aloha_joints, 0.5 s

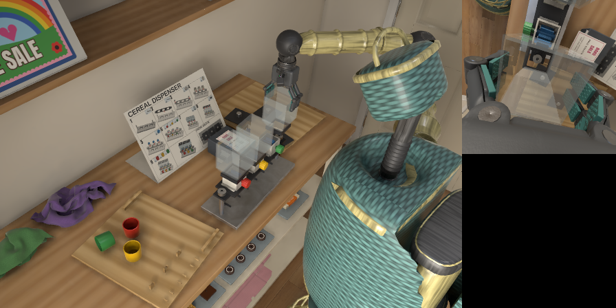R joints 113 62 82 123 106 94 -39, 586 -266 311, 0 0 -100, 98 18 0, 94. Torso joints 692. Base. Camera -203 785 1229, 52 -53 -67, -69 -72 3
[1.980, 1.089, 1.427, 2.152, 1.853, 1.649, -0.688, 0.84, 0.692, 0.000, 0.000, 0.000]

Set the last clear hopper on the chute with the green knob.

[1.960, 1.048, 1.445, 2.170, 1.858, 1.622, -0.629, 0.75, 0.691, 0.000, 0.000, 0.000]
